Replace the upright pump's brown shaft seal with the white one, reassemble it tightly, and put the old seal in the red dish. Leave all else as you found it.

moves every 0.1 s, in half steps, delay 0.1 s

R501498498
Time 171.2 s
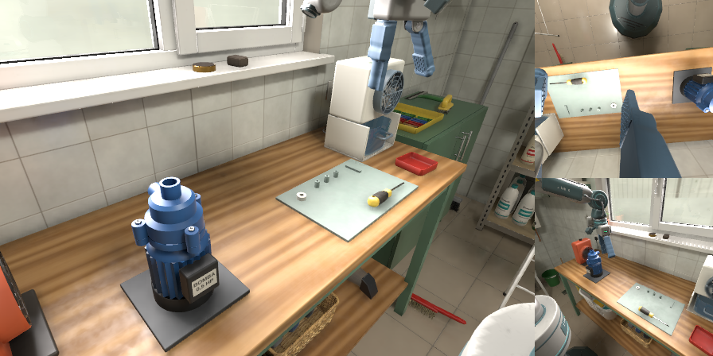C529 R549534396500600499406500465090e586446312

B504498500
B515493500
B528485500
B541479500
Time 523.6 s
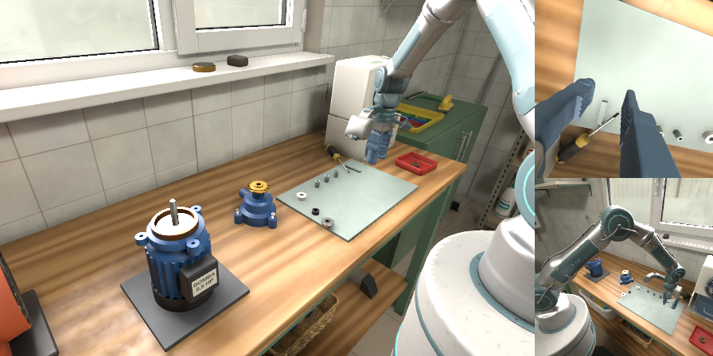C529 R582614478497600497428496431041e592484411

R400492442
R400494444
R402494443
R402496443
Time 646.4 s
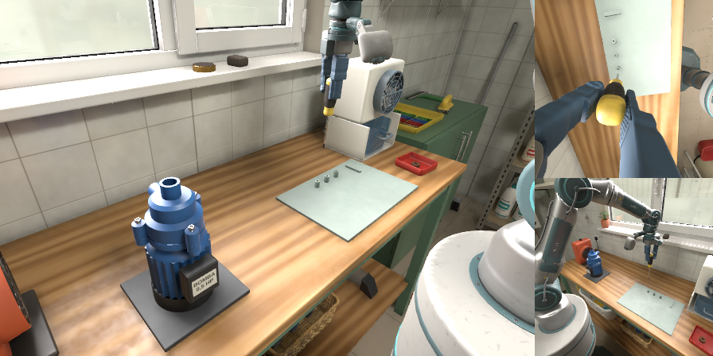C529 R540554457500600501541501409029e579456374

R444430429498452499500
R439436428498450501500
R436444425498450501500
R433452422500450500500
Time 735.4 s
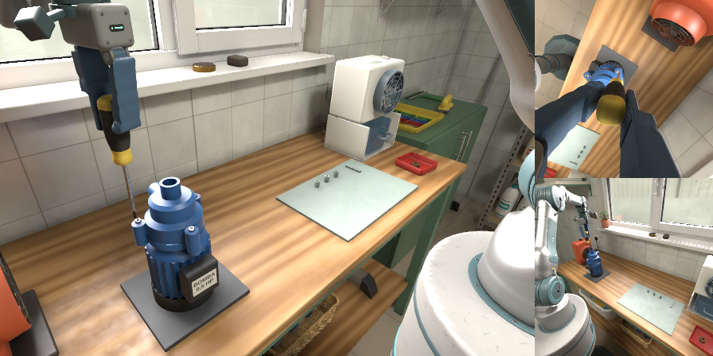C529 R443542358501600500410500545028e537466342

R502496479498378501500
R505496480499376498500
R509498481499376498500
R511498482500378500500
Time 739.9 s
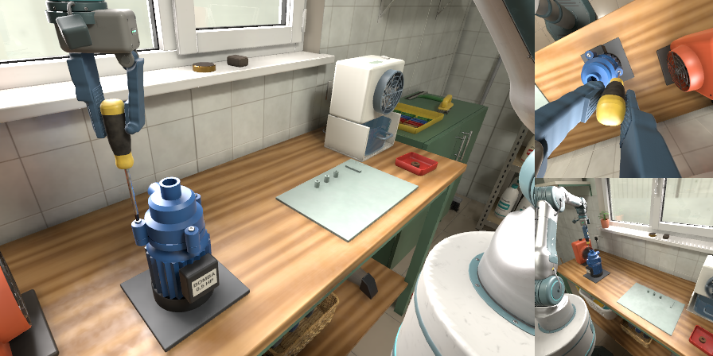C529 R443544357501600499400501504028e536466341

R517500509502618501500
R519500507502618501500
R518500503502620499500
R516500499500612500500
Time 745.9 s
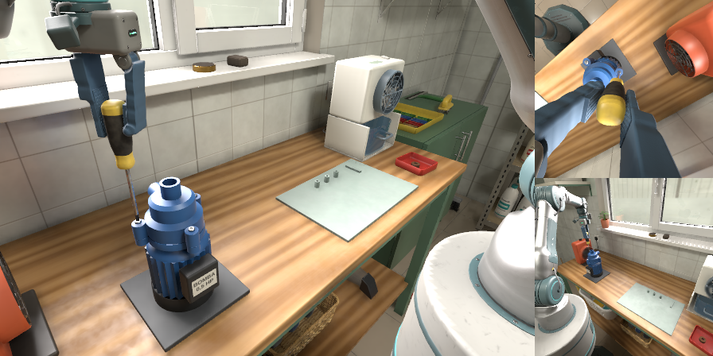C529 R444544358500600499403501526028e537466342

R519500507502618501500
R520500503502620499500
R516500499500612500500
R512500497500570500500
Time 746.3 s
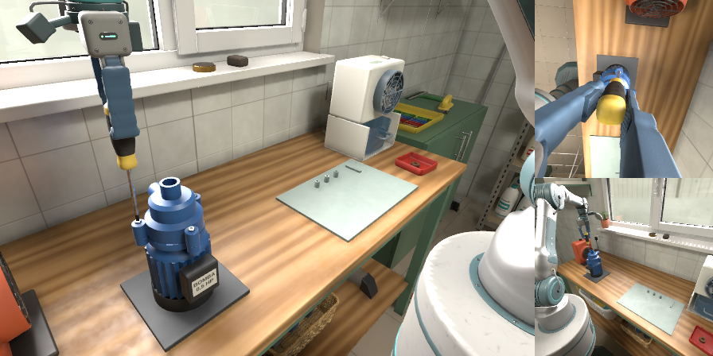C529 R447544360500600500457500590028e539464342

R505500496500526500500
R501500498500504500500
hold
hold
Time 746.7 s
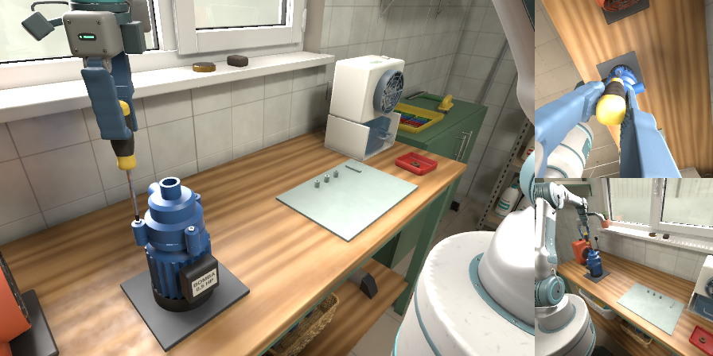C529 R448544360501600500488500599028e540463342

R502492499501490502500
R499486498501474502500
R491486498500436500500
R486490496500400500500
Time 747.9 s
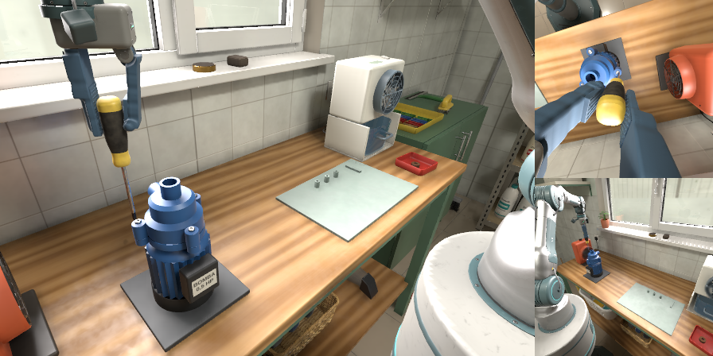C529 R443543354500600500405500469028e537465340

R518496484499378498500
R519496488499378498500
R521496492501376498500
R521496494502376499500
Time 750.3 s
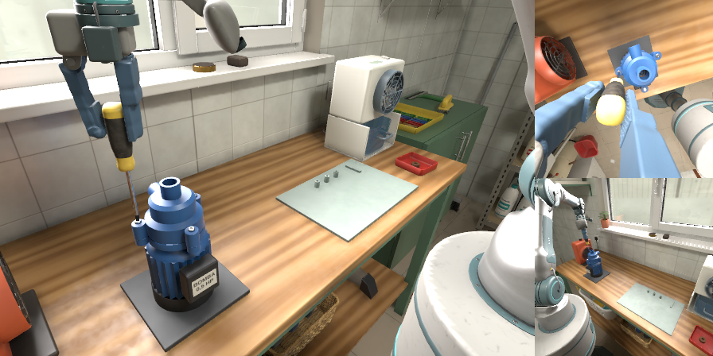C529 R451544354500600501600500505028e544460339

R491500484496620501500
R488498487496620501500
R487498491497618503500
R486498496497618503500
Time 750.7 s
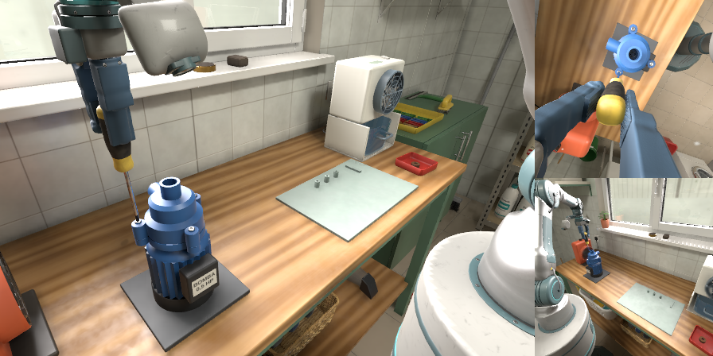C529 R449544351501600502569501428028e542462338

R485498498497620503500
R484498503497620503500
R487498506497618505500
R489498512497618505500
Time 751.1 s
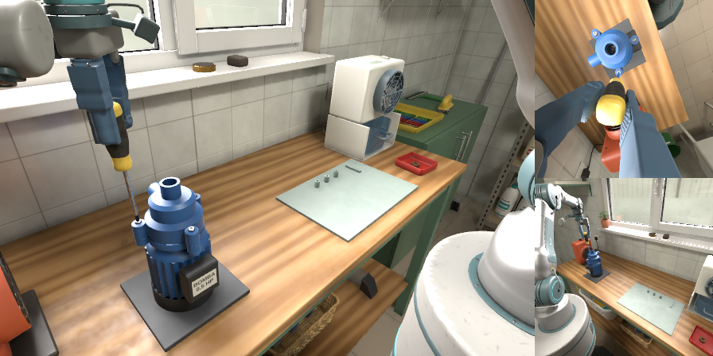C529 R445544352502600501479501402028e537465339

R491498513499620504500
R494498516499620504500
R498498515501618504500
R503498518501618504500
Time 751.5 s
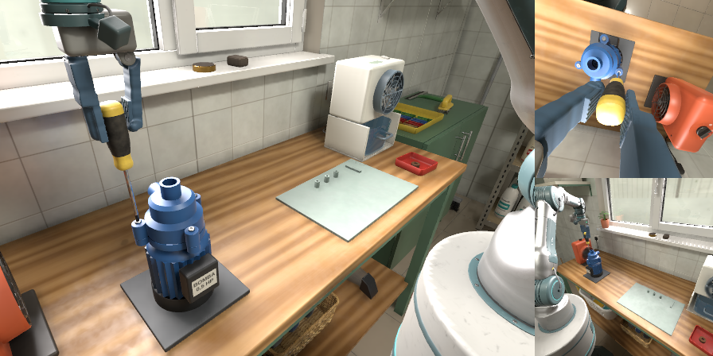C529 R443544355501600500412501452028e536466341

R505500517501618502500
R511500516501620502500
R514500513502620501500
R517500509502618501500
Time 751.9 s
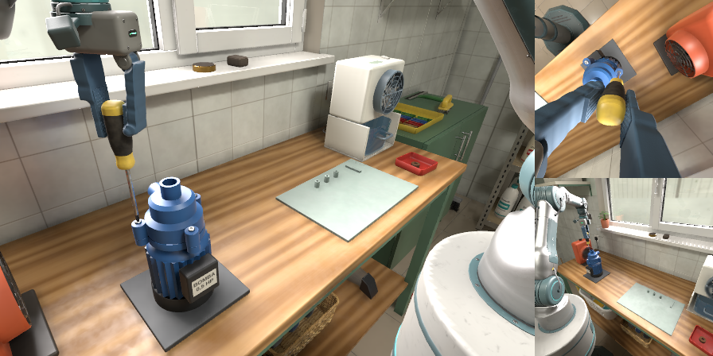C529 R444544359500600499407501536028e537465342

R519500507502618499500
R520500503500618500500
R516500499500612500500
R512500497502572499500
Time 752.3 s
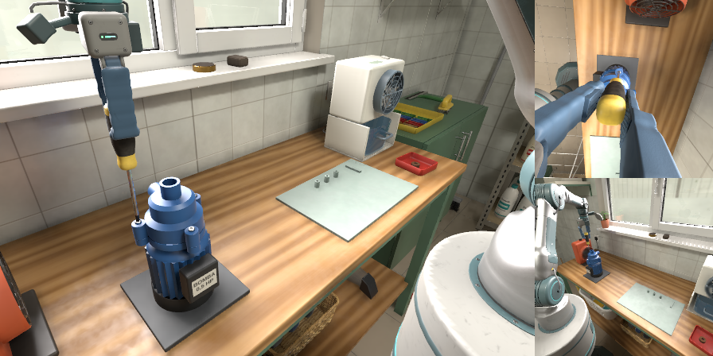C529 R447544360499600499466500594028e540463342

hold
hold
hold
R502492499500490500500
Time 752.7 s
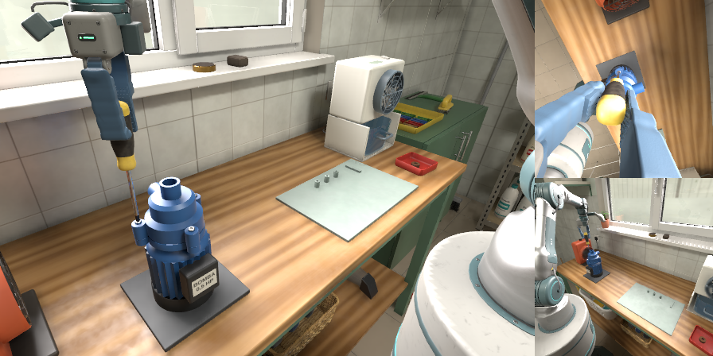C529 R448544360500600500487500599028e540463342

R499486498500476500500
R491486498500436500500
R486490496500400500500
R483496491500380500500
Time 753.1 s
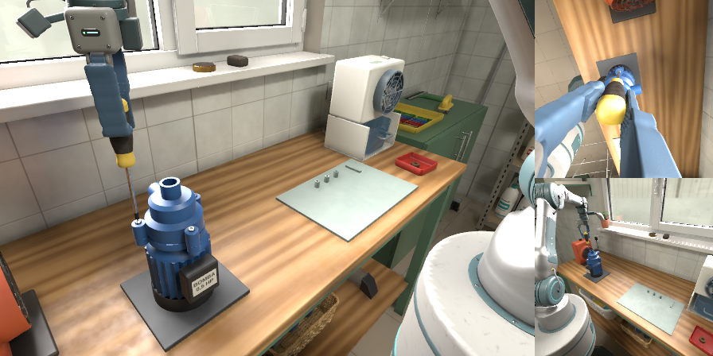C529 R447543360500600500466500594028e539464342

R485496486501378502500
R492496481501376502500
R498496480500376500500
R503496480500378500500
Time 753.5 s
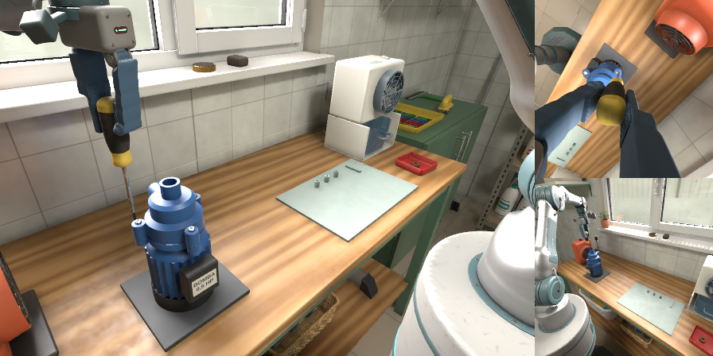C529 R443543357500600500406500534028e537466341

R505496480498378501500
R509496481498378499500
R511496482499378498500
R516498483500378500500
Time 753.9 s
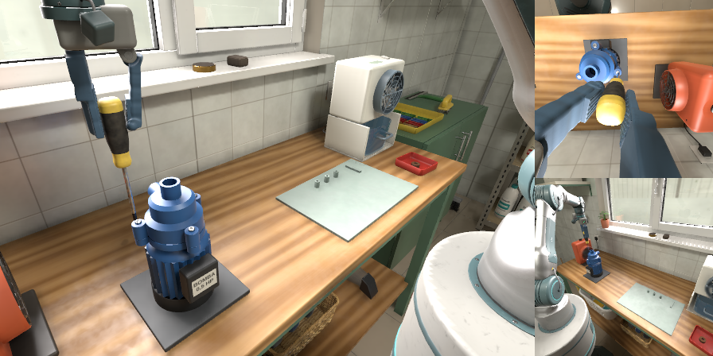C529 R443543353500600500421500439028e538465339

R519496486500378500500
R522496491499378498500
R522496496501376498500
R523498501501376498500
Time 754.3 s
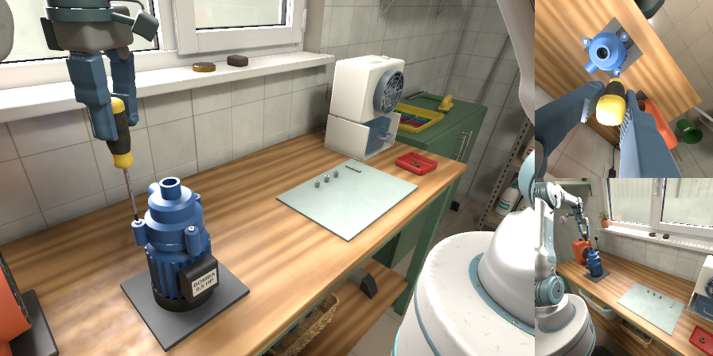C529 R447543351500600499498499400028e541462338

R522496504502376499500
R521496508500378500500
R518496511500378500500
R515498514501376498500
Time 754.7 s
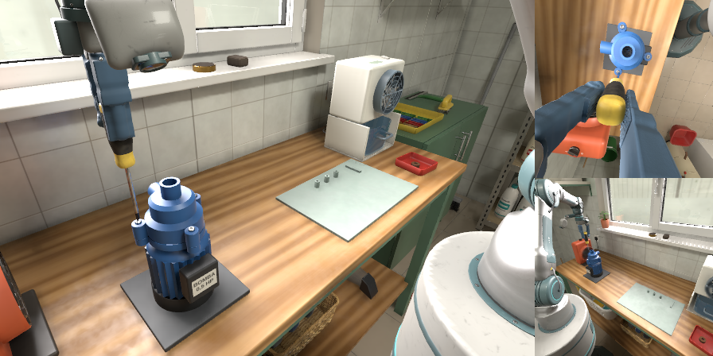C529 R451543352499600499577500436028e544460339

R511498516504378499500
R506498513504388499500
R503498510502404499500
R499498504502442499500
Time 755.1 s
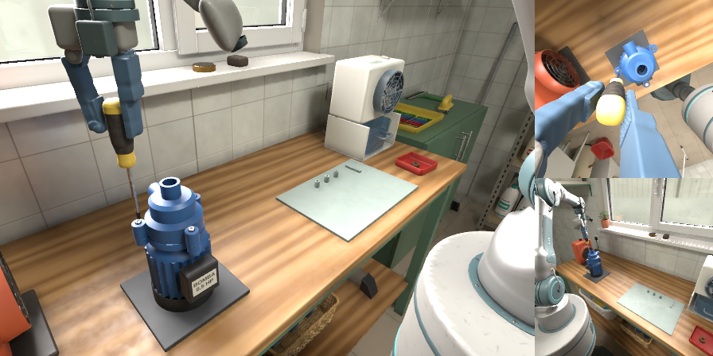C529 R452543355500600499600500506028e544460340

hold
R504498499501496502500
R506496498
hold
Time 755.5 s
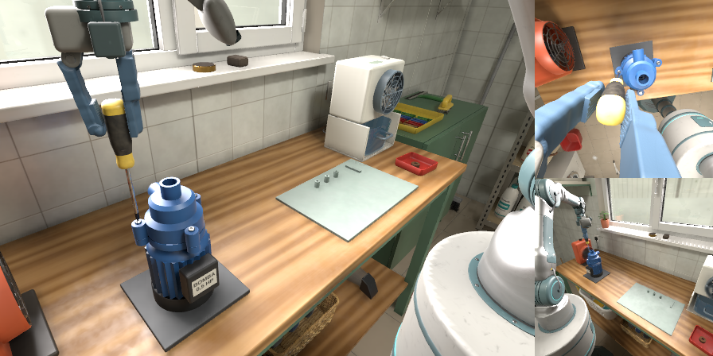C529 R451543356500600500595500532028e544460340

hold
R501504498
R501508498500502500500
R503506495500516500500
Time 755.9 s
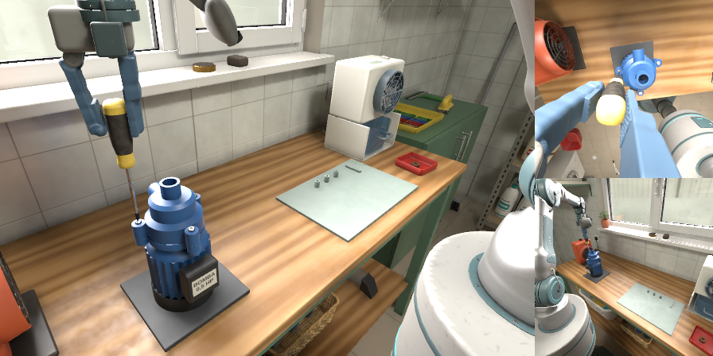C529 R451544356500600500595500532028e544460340

R504500493500534500500
R503500489500558500500
R502500487498576501500
R500500485498584501500
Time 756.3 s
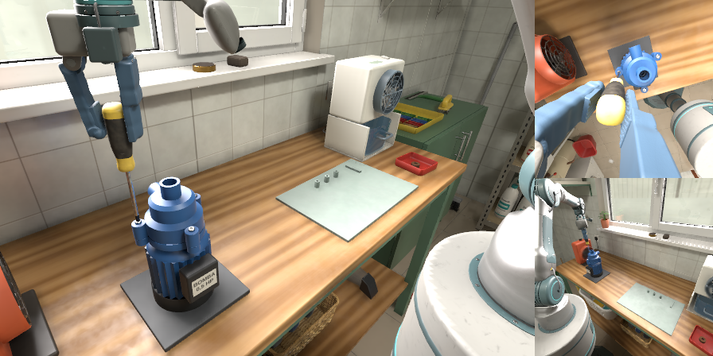C529 R451545355500600501600500509028e544460339

R498500486498584501500
R494498487498584501500
R493498490496582501500
R496498493496566501500
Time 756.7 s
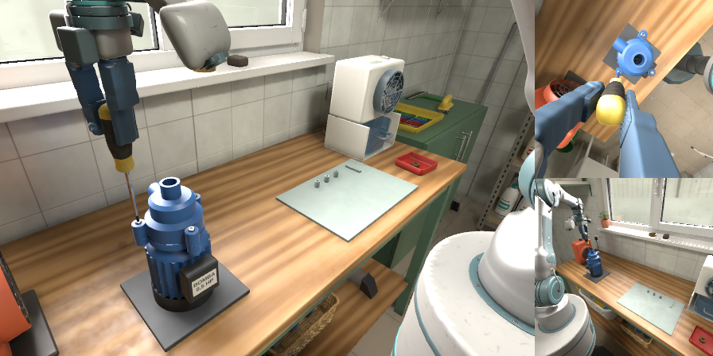C529 R450545352500600501587501450028e543461338

R499498496496548501500
R499498496498538501500
R499498496498538501500
R499498496498538501500
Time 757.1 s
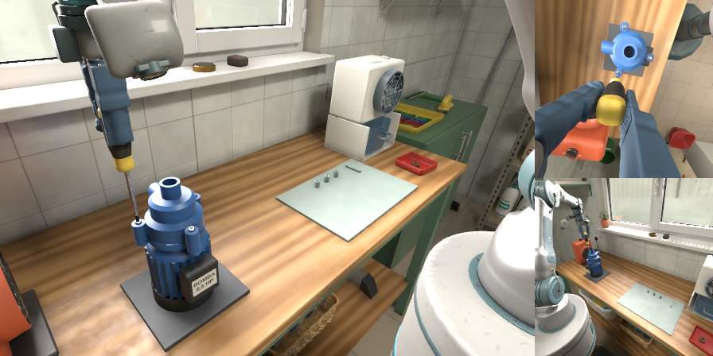C529 R449545352500600501560500420028e542462338

R499498498498536501500
R499498498498536501500
R497498497498538501500
R497498497498538501500
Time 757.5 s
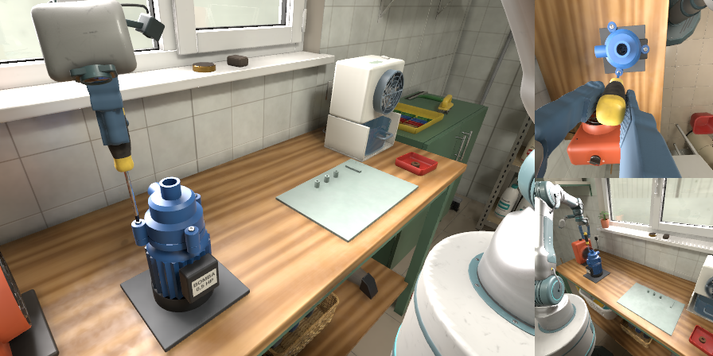C529 R448545351500600500536500407028e541462338

R497498497498536501500
R499498498498536501500
R499498498498536501500
R498498501498538501500
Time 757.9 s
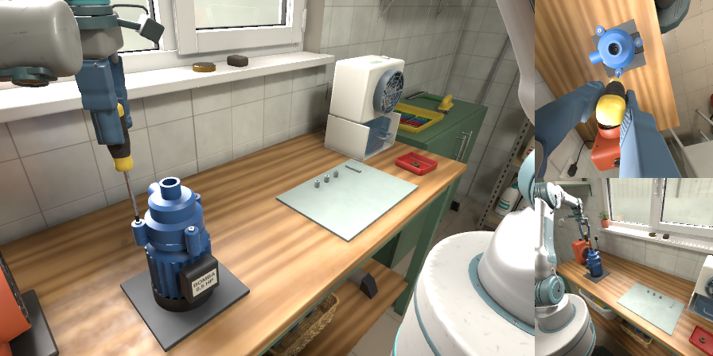C529 R446545351500600501510501400028e540463338

R498498501498538501500
R498498501498538501500
R500498500499536502500
R500498500499536502500
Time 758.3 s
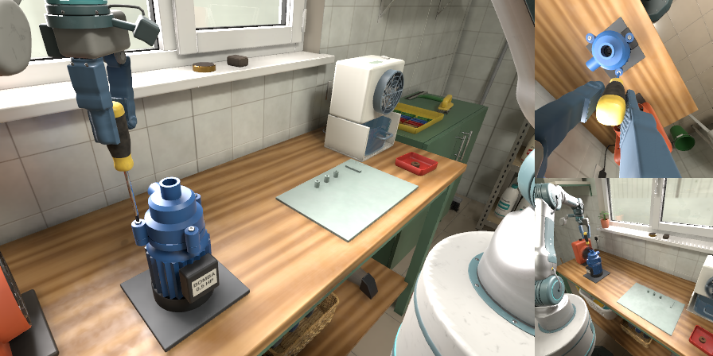C529 R445545352500600500482500402028e539464339

R498498501498536501500
R496498501500538500500
R498498501500538500500
R501498502499536502500
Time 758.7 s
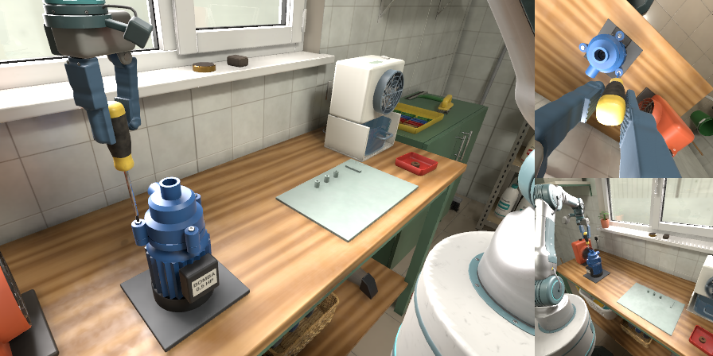C529 R444545352501600500456501410028e538465339

R501498502499536502500
R501498502498538501500
R499498502500538500500
R501498502499536502500
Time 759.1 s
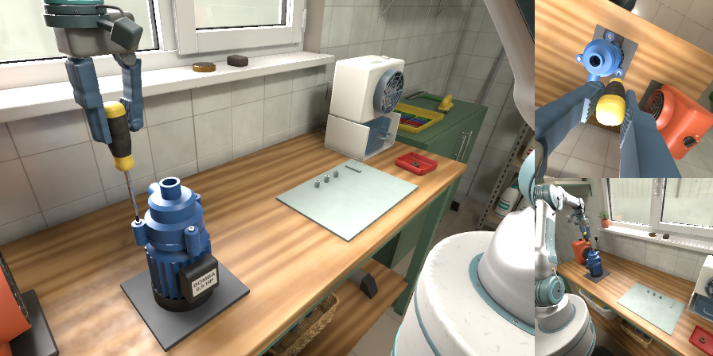C529 R444545353500600500434500425028e537465339

R501498504499538502500
R501498504499538502500
R501498502500536500500
R501498502500528500500
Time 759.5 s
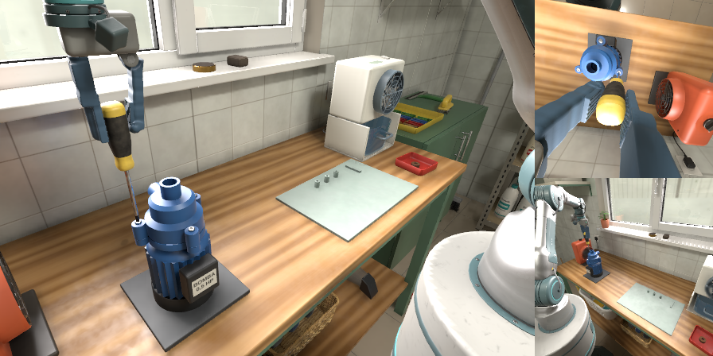C529 R443545354500600500416500445028e537465340

R502498501501520502500
R504498501499516502500
R504498501499514502500
R502498499500514500500
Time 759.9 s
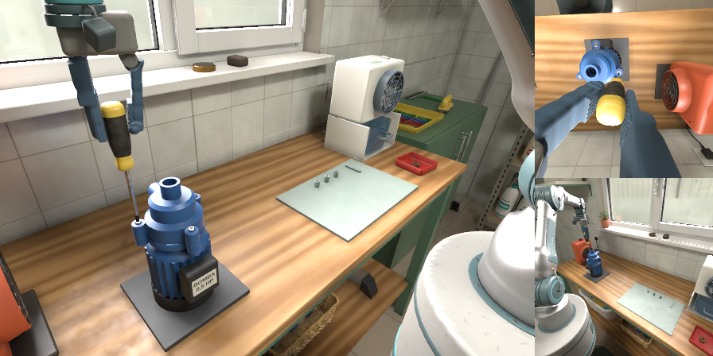C529 R443545355500600500409500459028e537466340

R502498499500516500500
R502498499500516500500
R504498501499516502500
R504496499500500500500
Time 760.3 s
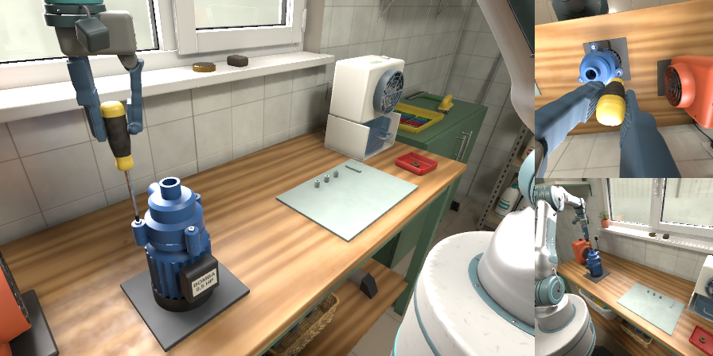C529 R443545355501600500406501467028e536466340

hold
hold
hold
hold
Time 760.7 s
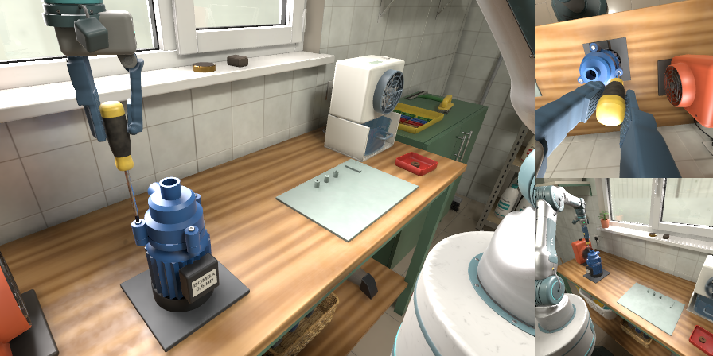C529 R443545355501600500406501467028e536466340

R504494499500498500500
R504490499
R503484497500498500500
R503478497501496502500
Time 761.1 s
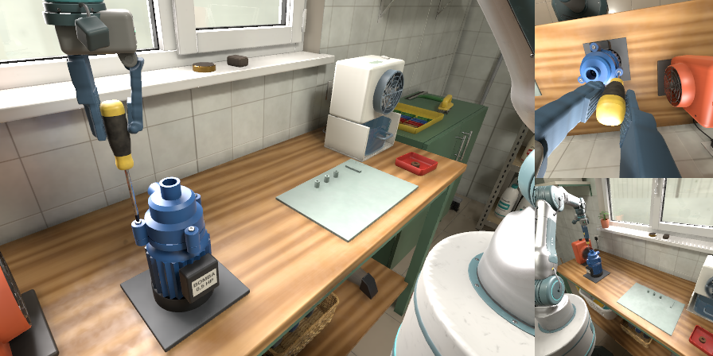C529 R443544355501600500406501466028e536466340

R506462498501498502500
R507446502500502500500
R514432511500506500500
R523428522500510500500
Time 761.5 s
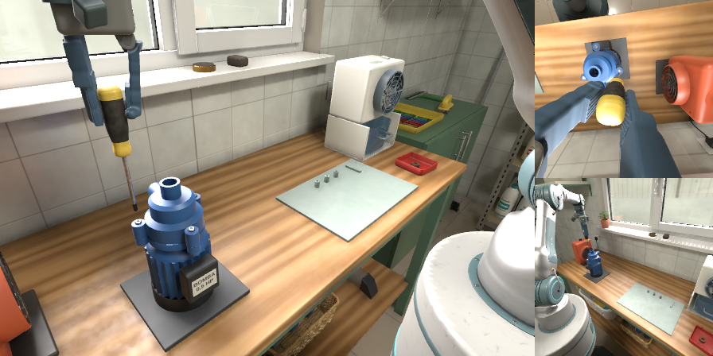C529 R443537355500600500406500466028e538465340

R539434541500510500500
R554448557500510500500
R567466570500510500500
R573480579500508500500
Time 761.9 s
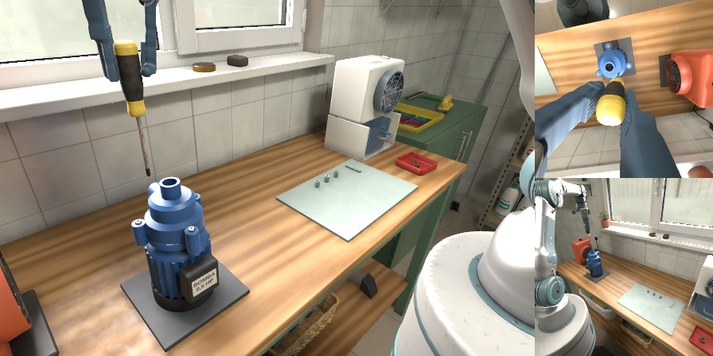C529 R450525363500600500404500472028e544461343

R574492582500506500500
R574500582502506499500
R574504582501508498500
R576506582501508498500
